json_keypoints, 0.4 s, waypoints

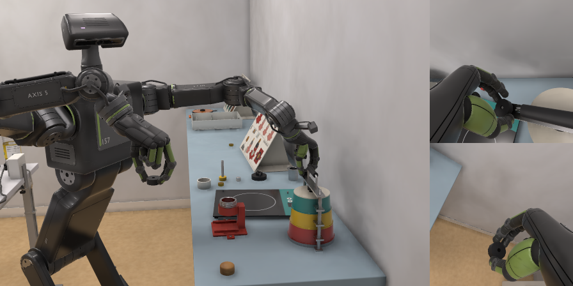R 490 -301 349, 1 0 -100, 94 35 1, 21, tips 15 27 124, 24 63 126, 6 64 126, -11 43 56, -22 42 51. L 597 322 194, -1 1 -100, -30 -95 -1, 27, tips 15 -26 124, 23 -69 126, 6 -68 126, -10 -40 66, -21 -39 60. Base. Camera 1085 -1016 664, -51 82 -26, 85 52 -3
{"right": {"points": [488.8, -300.9, 469.0, 470.9, -308.7, 348.8, 509.4, -294.2, 349.2], "thumb": [15.2, 27.4, 124.0], "index": [24.2, 63.1, 125.6], "middle": [6.1, 64.1, 125.6], "ring": [-10.5, 42.6, 55.9], "little": [-22.0, 41.5, 50.9]}, "left": {"points": [597.4, 320.4, 313.9, 589.4, 299.0, 193.8, 603.8, 344.1, 194.1], "thumb": [15.5, -25.9, 124.1], "index": [23.4, -68.9, 125.6], "middle": [6.2, -67.5, 125.9], "ring": [-10.2, -40.0, 66.4], "little": [-21.4, -39.3, 59.5]}, "base": [0.0, 0.0, 0.000]}

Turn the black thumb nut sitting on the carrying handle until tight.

{"right": {"points": [486.4, -300.3, 470.2, 475.6, -305.4, 350.1, 500.4, -296.1, 350.4], "thumb": [17.6, 48.1, 117.2], "index": [22.1, 52.0, 121.8], "middle": [5.9, 54.2, 121.6], "ring": [-9.9, 42.1, 56.3], "little": [-21.6, 41.5, 50.9]}, "left": {"points": [593.9, 320.6, 313.8, 582.4, 316.5, 193.8, 604.4, 326.9, 193.8], "thumb": [18.2, -61.6, 110.2], "index": [21.5, -51.1, 119.9], "middle": [5.1, -49.6, 117.4], "ring": [-10.1, -39.9, 61.3], "little": [-20.5, -39.8, 55.7]}, "base": [0.0, 0.0, -0.001]}
